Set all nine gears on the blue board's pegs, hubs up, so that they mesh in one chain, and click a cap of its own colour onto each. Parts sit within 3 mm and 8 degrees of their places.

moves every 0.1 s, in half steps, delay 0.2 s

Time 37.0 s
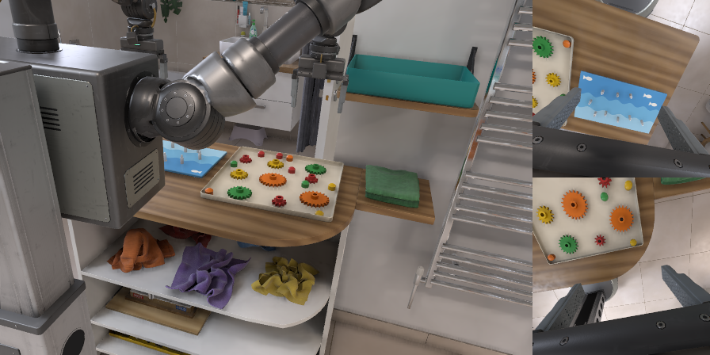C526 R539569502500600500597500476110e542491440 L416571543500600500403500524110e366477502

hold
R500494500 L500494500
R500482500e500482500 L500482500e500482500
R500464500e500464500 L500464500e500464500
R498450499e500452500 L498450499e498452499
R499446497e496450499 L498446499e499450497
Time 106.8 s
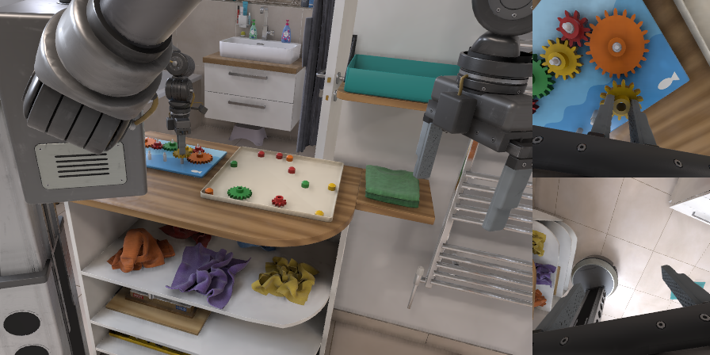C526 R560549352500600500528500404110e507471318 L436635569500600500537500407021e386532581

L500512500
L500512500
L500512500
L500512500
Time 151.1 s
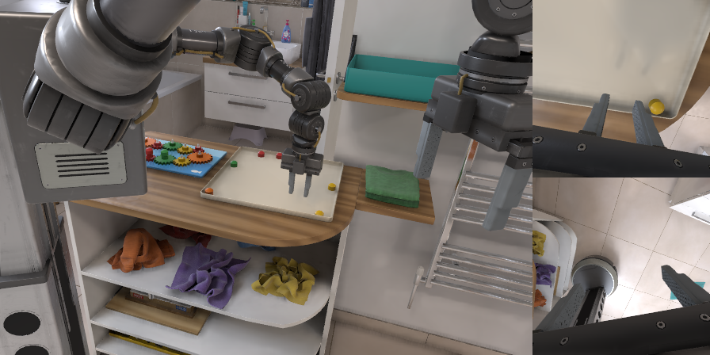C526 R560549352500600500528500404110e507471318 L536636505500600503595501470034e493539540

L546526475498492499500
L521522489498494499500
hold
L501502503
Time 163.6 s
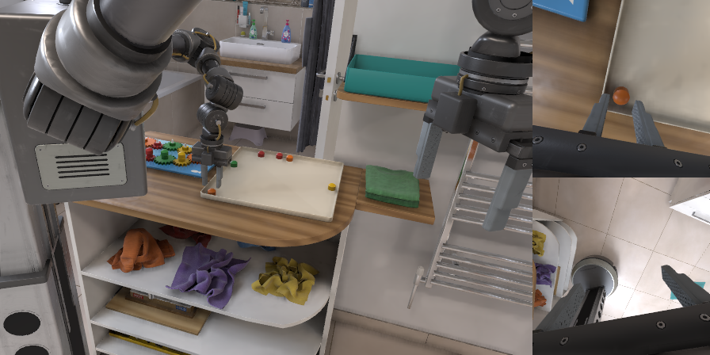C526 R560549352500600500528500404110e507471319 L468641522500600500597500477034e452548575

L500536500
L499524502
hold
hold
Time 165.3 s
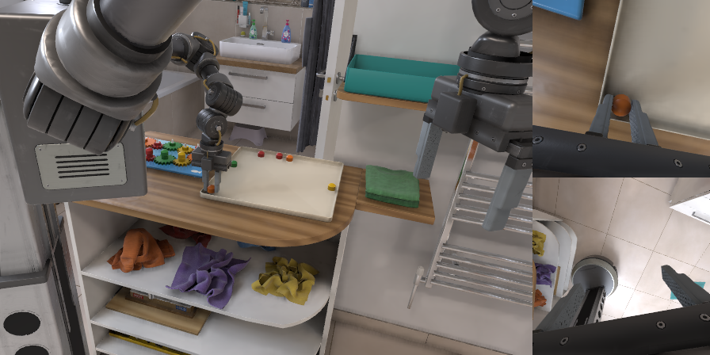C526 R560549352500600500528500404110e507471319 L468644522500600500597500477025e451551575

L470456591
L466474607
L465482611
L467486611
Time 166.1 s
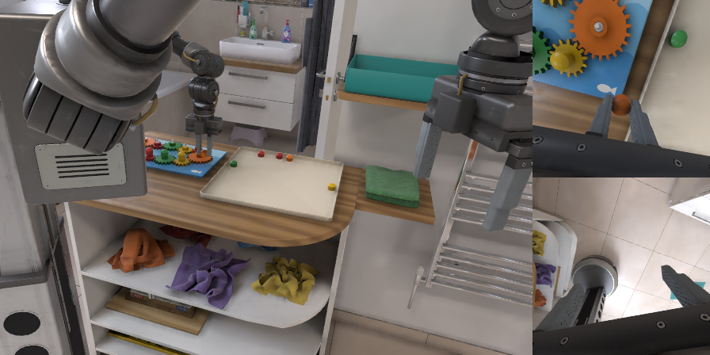C526 R559549352500600500528500404110e507471319 L457630558500600500597500477025e411536585

L470516596
L481528563
L491532531
L497524507
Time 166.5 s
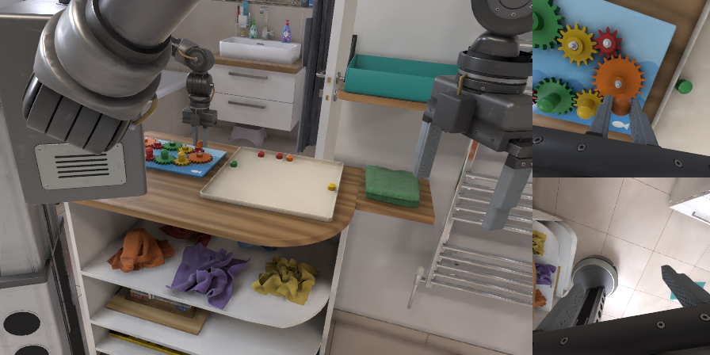C526 R559549352500600500528500404110e507471319 L451632578500600500597500477025e398535584

hold
hold
hold
hold
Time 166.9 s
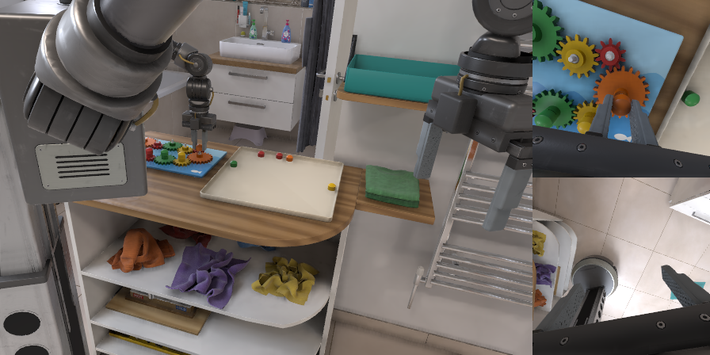C526 R560549352500600500528500404110e507471319 L450636580500600500597500477025e398535584

L502504501
L503508499
L501514498
L498518499
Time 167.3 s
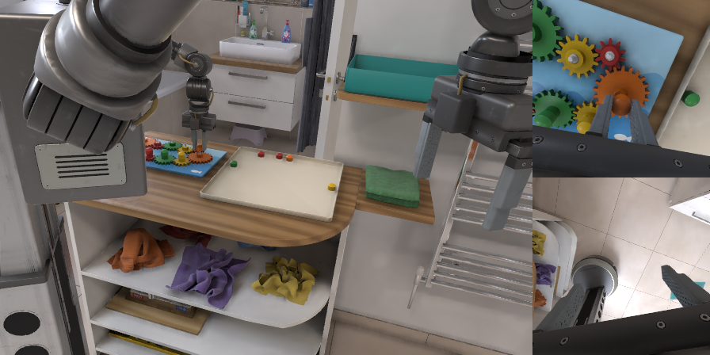C526 R559549352500600500528500404110e507471319 L450636580500600500597500477025e398536584

L500520500
L500518500
L500518500
L500522500
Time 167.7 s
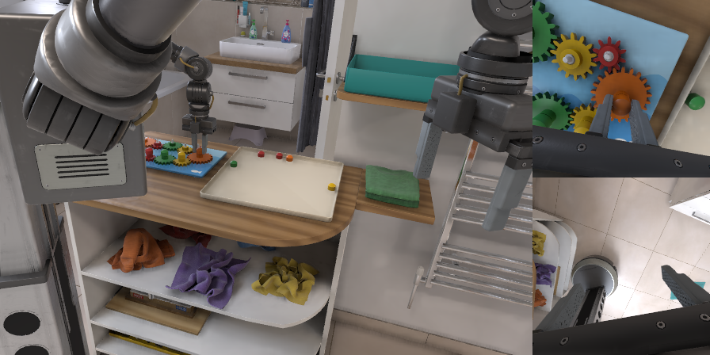C526 R559549352500600500528500404110e507471319 L450639580500600500597500477025e400536584

L500524500
L500522500
L500514500
L500506500
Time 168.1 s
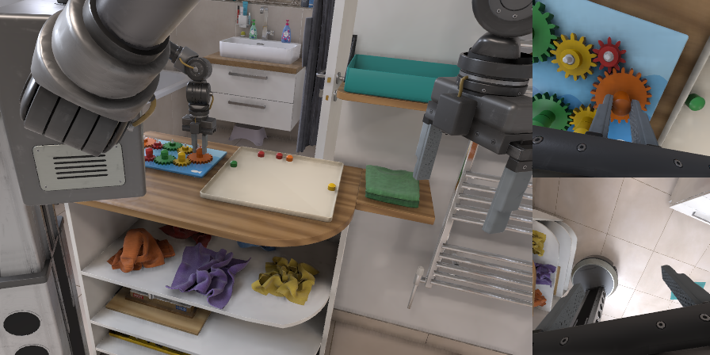C526 R559549351500600500528500404110e507471318 L450639580500600501597500477025e400537584

L500500500
L500498500
L500496500
hold
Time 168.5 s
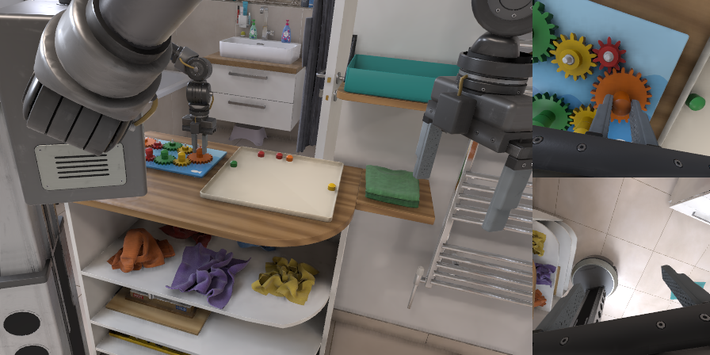C526 R559549352500600500528500404110e507471319 L450639580500600500597500477025e399537584

hold
L500500500
hold
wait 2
L501500498500500500510
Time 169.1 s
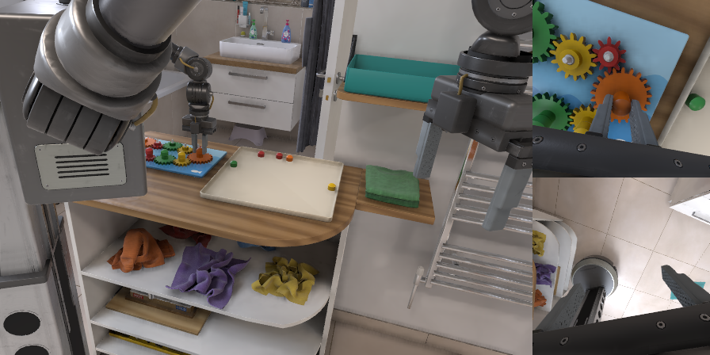C526 R559549352500600500528500404110e507471319 L450639580500600500597500477025e399536584

L501500498500500500506
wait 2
L498492499
L497478501
L509462504
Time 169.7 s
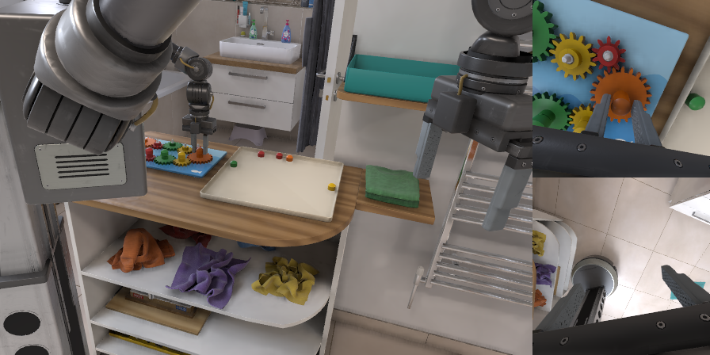C526 R559549352500600500528500404110e507471319 L450639580500600500597500477031e400536584

L537452510503504499500
L566454518505506498500
L591474526507508498500
L606494529509510499500
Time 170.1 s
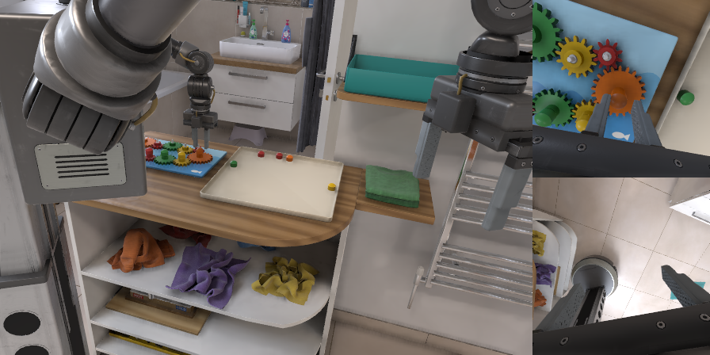C526 R559549352500600500528500404110e507471319 L453633581500600501597500476031e399535584

L614506532510510497500
L612508531510510497500
L610510531510510495500e600508490
L608512530510512495500
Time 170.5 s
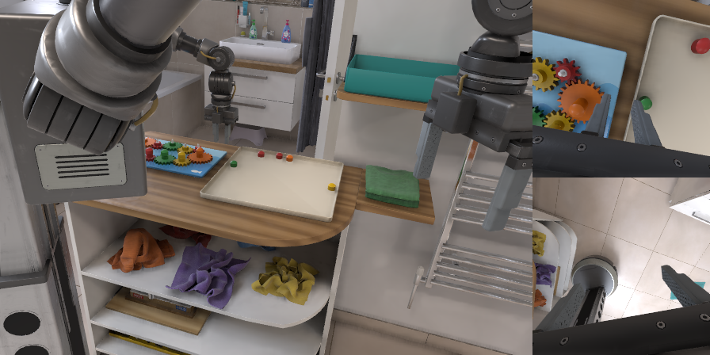C526 R560549352500600500528500404110e507471319 L472630586502600506595500470031e415537585

L610512533510512495500
L610514533510510497500
L612514531510510495500
L608516530510510495500
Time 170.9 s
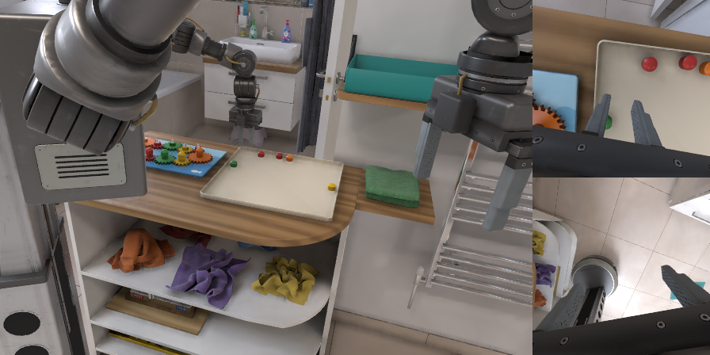C526 R559549352500600500528500404110e507471319 L494632593505599511593500463031e435539582

L602520530510510495500
L588526527510510495500
L561528519510510495500
L532524512508506496500
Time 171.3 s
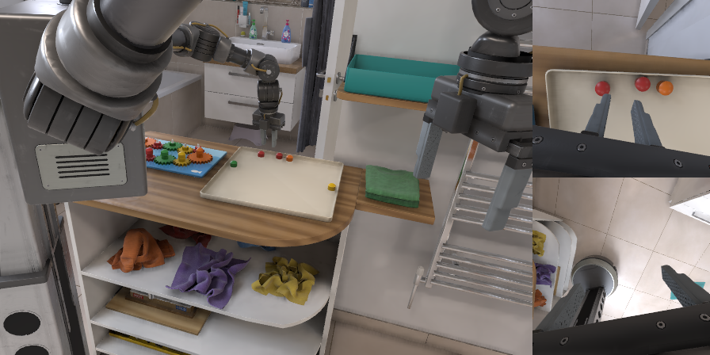C526 R560549352500600500528500404110e507471319 L515636599508598517590500457031e455543574

L511514506
hold
hold
L500500500
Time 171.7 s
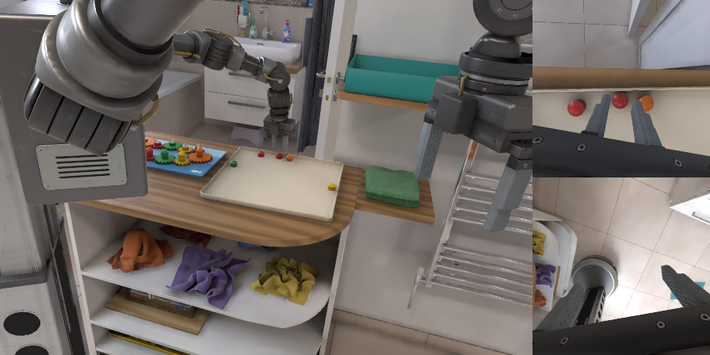C526 R560549352500600500528500404110e507471319 L524640601511597521588500453031e464547569

L500502500
L500512500
L500526500
L500536500
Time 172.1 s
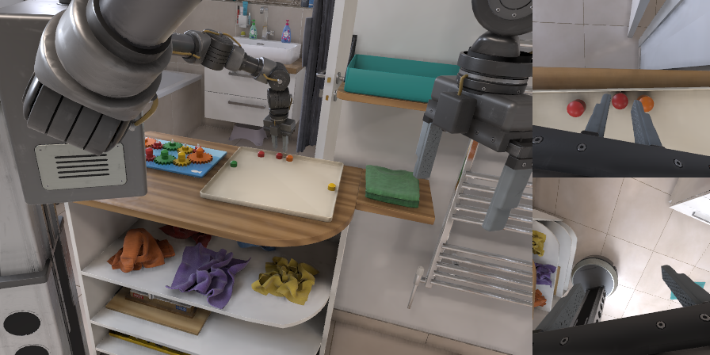C526 R560549352500600500528500404110e507471319 L524640601511597521588500453031e464547569

L498538499
L500526500501502498500
hold
hold
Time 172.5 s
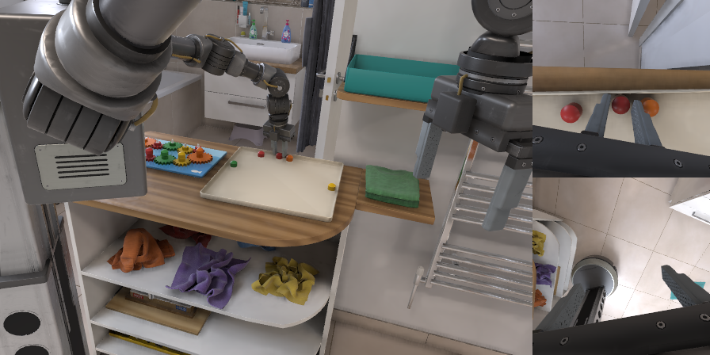C526 R559549352500600500528500404110e507471319 L524645601511597521588500453031e465550567

hold
hold
L500506500
L500496500496498500500
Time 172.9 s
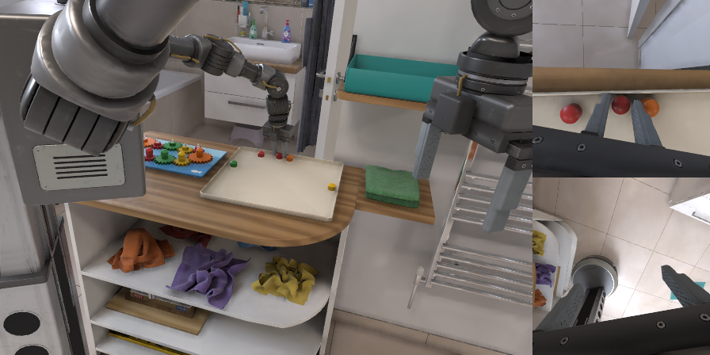C526 R559549351500600500528500404110e507471319 L524646601512597523588500452031e465551567

L500494500496488500500
L501494498497478501500
L500496496498470499500
L497496497498470499500
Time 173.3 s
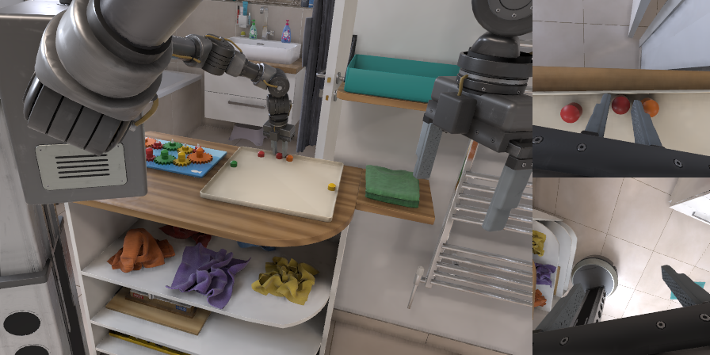C526 R560549352500600500528500404110e507471319 L524645602511597521589500455031e465550567

L498498499498480499500
hold
hold
hold
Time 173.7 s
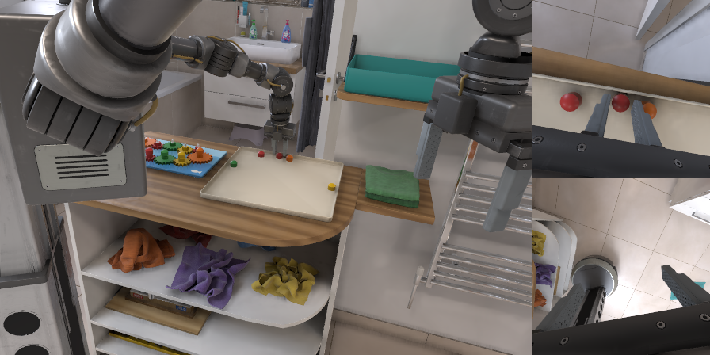C526 R559549352500600500528500404110e507471319 L524644601507597522596499472031e468551565

hold
L500506500
L499512502
L499516502
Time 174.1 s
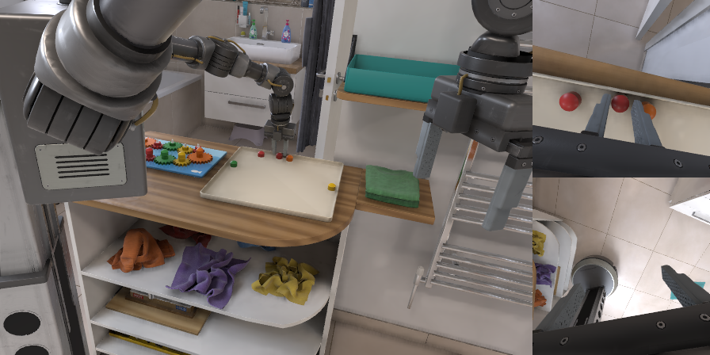C526 R559549352500600500528500404110e507471319 L524645601507597522596499472031e468551565

L499514502
hold
L498504499
hold
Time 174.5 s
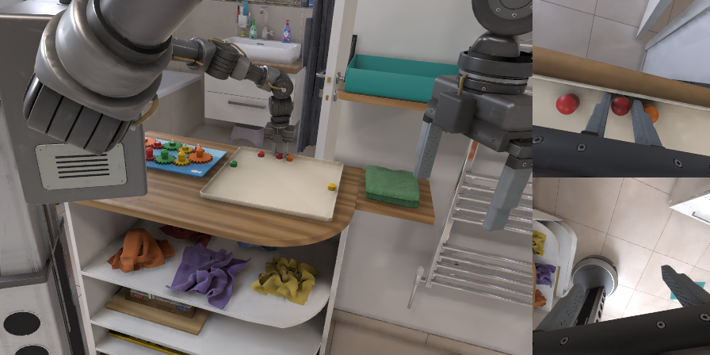C526 R560549352500600500528500404110e507471319 L524647601507597522596499472031e469553564

hold
hold
L500500500500500500482
hold
hold
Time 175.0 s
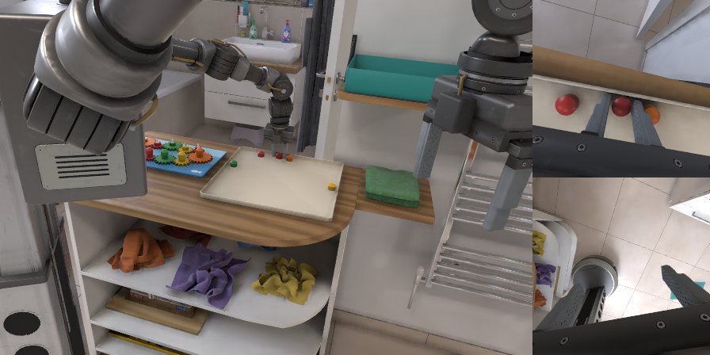C526 R560549352500600500528500404110e507471319 L524648601507597522596499472031e468553564

hold
L500490500
L500474500
L487452500500502500500
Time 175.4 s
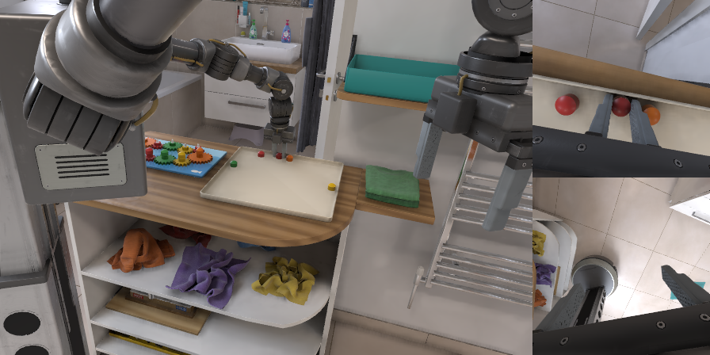C526 R560549352500600500528500404110e507471319 L524648601507597522596499472025e469553564

L465434497500506500500e442446551
L433434496499510502500
L404452494499512502500
L385472493500514500500
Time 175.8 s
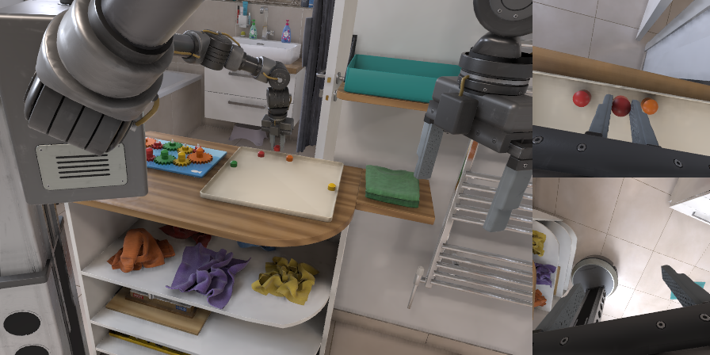C526 R560549352500600500528500404110e507471319 L520638601508597522595499470025e463547569

L379484493500516500500
L379488493497516501500
L379490491497516501500
L379490491500516500500
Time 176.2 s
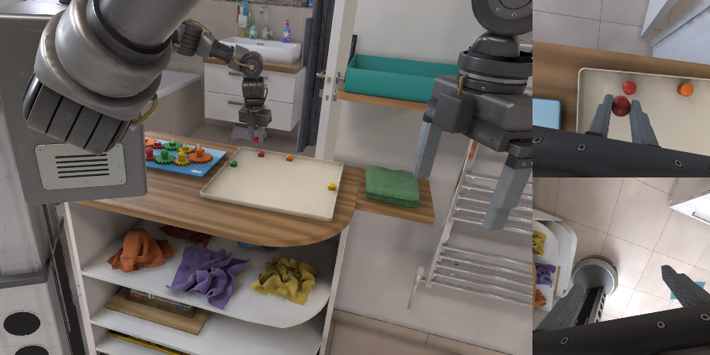C526 R559549352500600500528500404110e507471319 L498632600510597522592500460025e439540581

L379492491500516500500
L379492493500516500500
L379494493499516502500
L383500492499516502500
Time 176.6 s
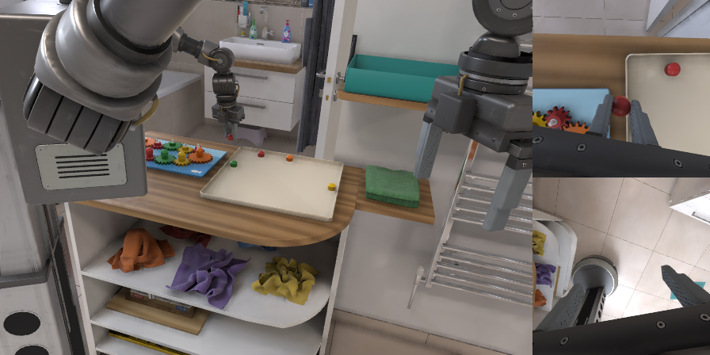C526 R560549352500600500528500404110e507471319 L474630598512597520587500451025e414537585

L390510493498514499500
L412522495498514499500
L444530496500512500500
L477530498500510500500
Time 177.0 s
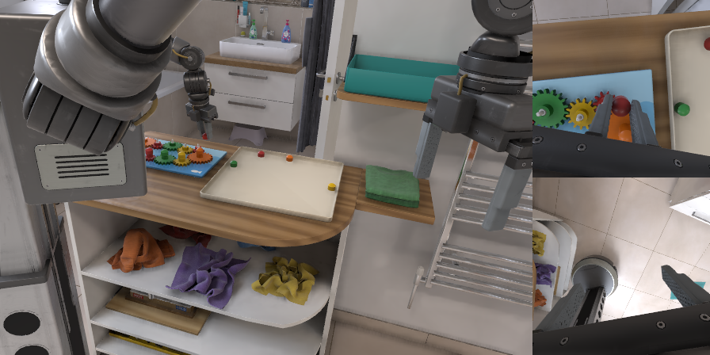C526 R559549352500600500528500404110e507471319 L452631597514597519581500442025e391534582

L496516500500504500500
L500506500
hold
hold
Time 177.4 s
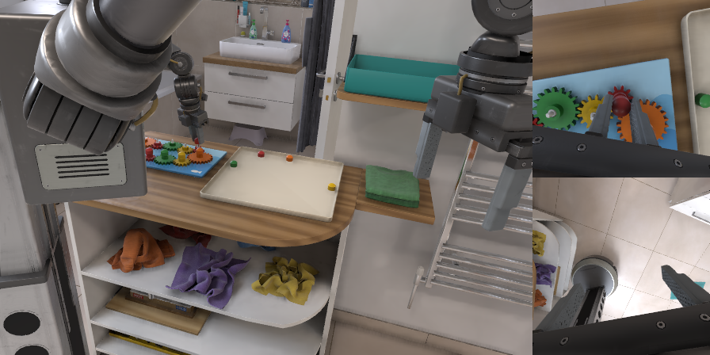C526 R560549352500600500528500404110e507471319 L447635596515597518578500437025e386533581

L500504500
L500508500
L500514500
L500518500
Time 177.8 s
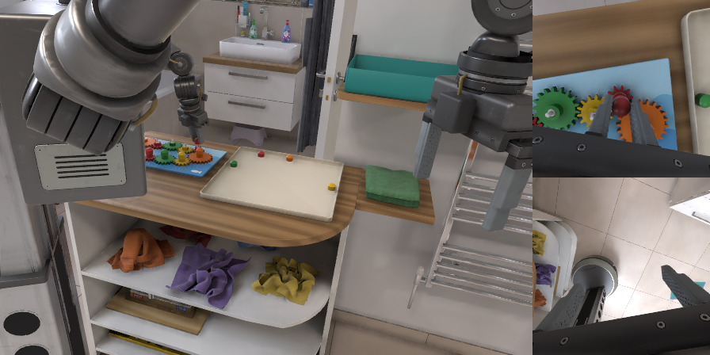C526 R559549352500600500528500404110e507471319 L447636596515597518578500438025e386533581

L500520500
L500520500
L500518500
L498522499
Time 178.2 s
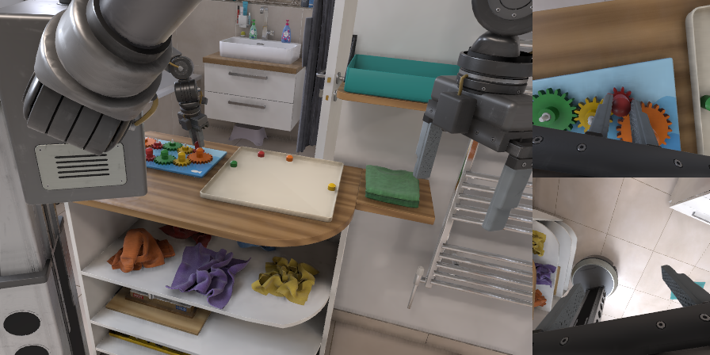C526 R559549352500600500528500404110e507471319 L447639596515597518578500438025e387533582

hold
hold
L498514499
L498506499
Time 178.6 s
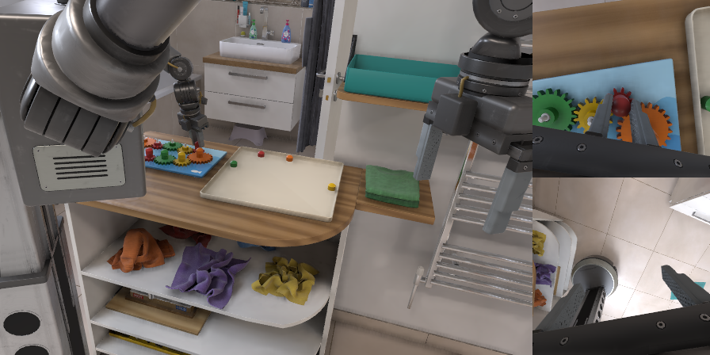C526 R559550351500600500528500404110e507471319 L447639596515597520578500438025e388534582

L498500499
L498496499
hold
hold
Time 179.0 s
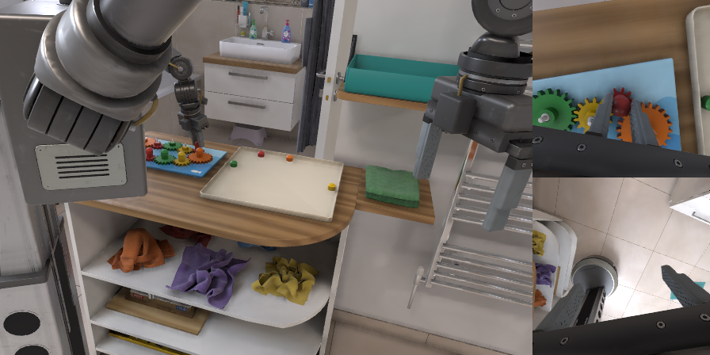C526 R560549352500600500528500404110e507471319 L447639596515597518578500438025e387533582

L499498497
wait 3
L500498500500500500500
hold
hold
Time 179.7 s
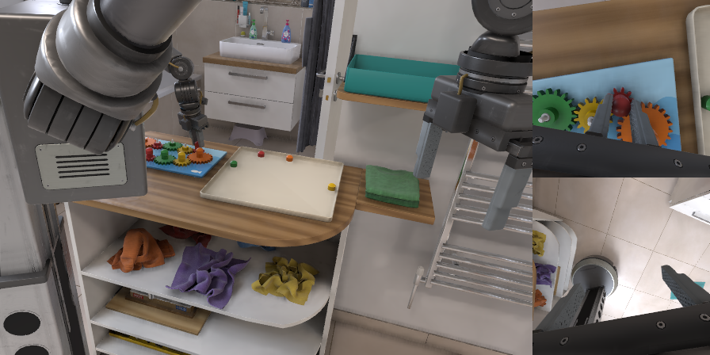C526 R560549352500600500528500404110e507471319 L447639596515597518578500438025e387533582

hold
L498498499500500500513
hold
hold
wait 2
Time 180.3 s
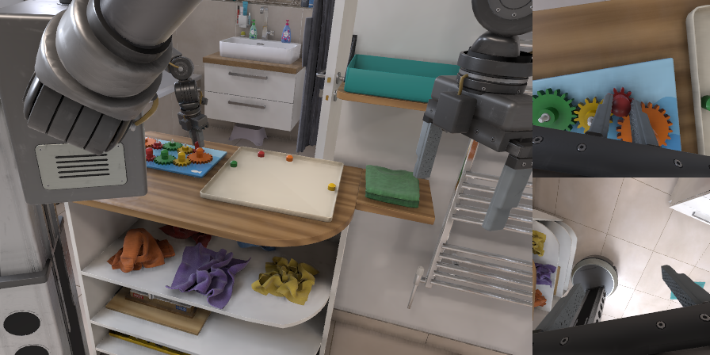C526 R560549352500600500528500404110e507471319 L447639596515597518578500438027e387533582

L502490501
L503472499
L521456491500504500500
L550452476501512498500
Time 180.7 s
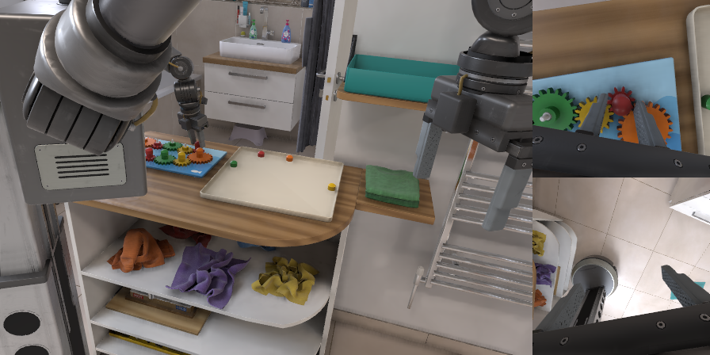C526 R559549352500600500528500404110e507471319 L447638596515597518578500438038e387533581

L582464464503520497500
L602482457503526497500
L611498454503528497500
L613504450503528497500
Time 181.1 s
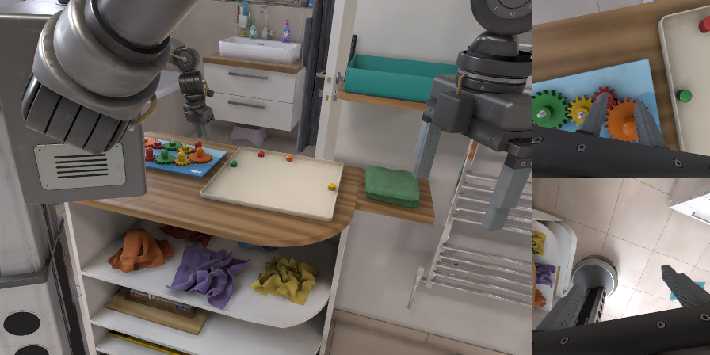C526 R559549352500600500528500404110e507471319 L455630592517597518573500432038e389533582

L613506450504528495500
L613506450504530495500
L611506450502530494500e597514498
L613506450502530494500e596514493
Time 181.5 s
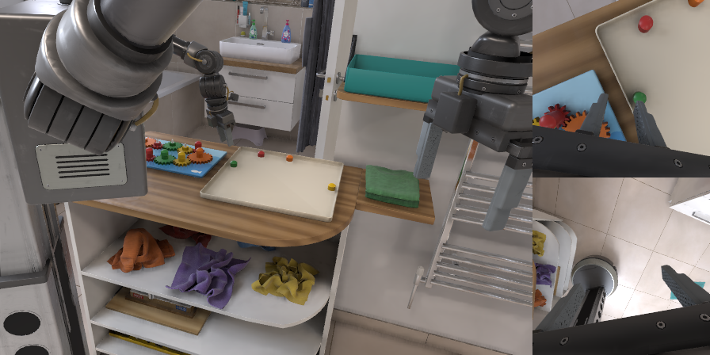C526 R560549352500600500528500404110e507471319 L477630583523596517559500419038e407538585

L612504452502528494500
L611506450502528494500
L611506450502528494500
L609508449502530494500
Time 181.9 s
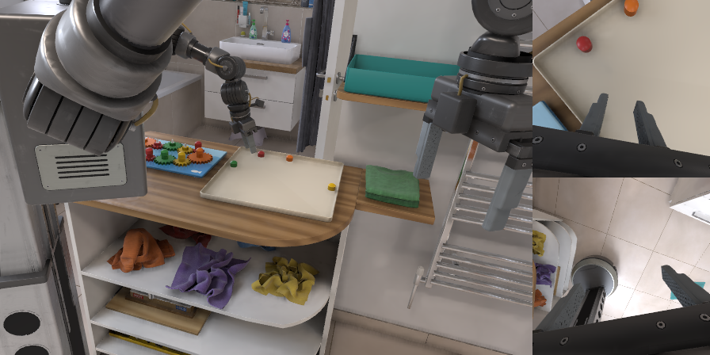C526 R560549352500600500528500404110e507471319 L499631573529595513542500409038e426541584

L611506450502530494500
L611506448502530494500
L611506450502528494500
L611506450500528494500
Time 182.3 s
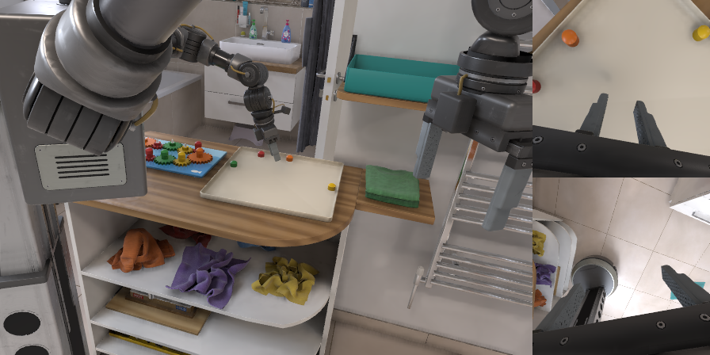C526 R559549352500600500528500404110e507471319 L521633563534594508522500403038e444545579

L611506450500528494500
L609506449500530494500
L607510448500530494500
L601514453500528494500
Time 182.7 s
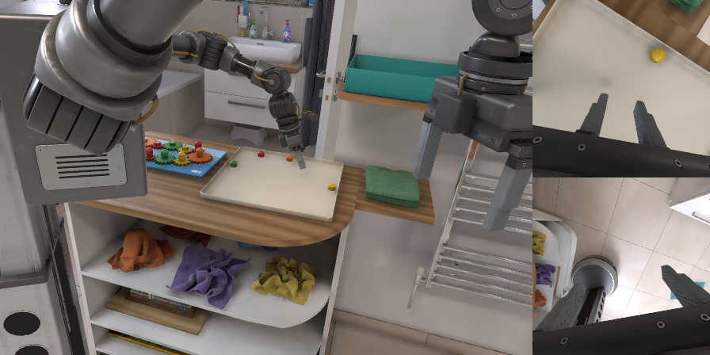C526 R560549352500600500528500404110e507471319 L543634553538592501503500400038e462548570

L585520461500526494500
L555524474500522496500
L526520488500514496500
L508510496
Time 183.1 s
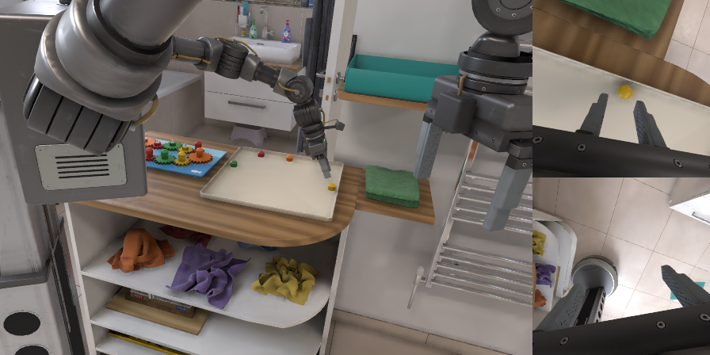C526 R560549352500600500528500404110e507471319 L564637544541591493483500401038e478551556

L499502502501502498500
L497500501
L500500500
L501504498
